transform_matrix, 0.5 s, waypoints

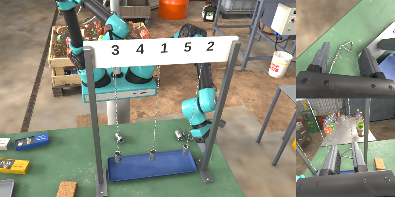R 623 -79 415, 100 -3 6, -4 -100 4, 26. L 794 301 51, 47 35 -81, 59 -81 -1, 60. Camera 1525 -183 910, -78 21 -60, 23 97 4
right matrix: -0.057 -0.035 0.998 0.623 0.041 -0.999 -0.033 -0.079 0.998 0.039 0.058 0.415; gripper: 0.026
left matrix: 0.655 0.591 0.472 0.794 0.474 -0.807 0.353 0.301 0.589 -0.008 -0.808 0.051; gripper: 0.060

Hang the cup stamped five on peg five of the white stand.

right matrix: -0.189 -0.061 0.980 0.643 -0.005 -0.998 -0.063 -0.056 0.982 -0.016 0.188 0.483; gripper: 0.020
left matrix: 0.653 0.591 0.473 0.794 0.475 -0.806 0.352 0.301 0.590 -0.005 -0.807 0.051
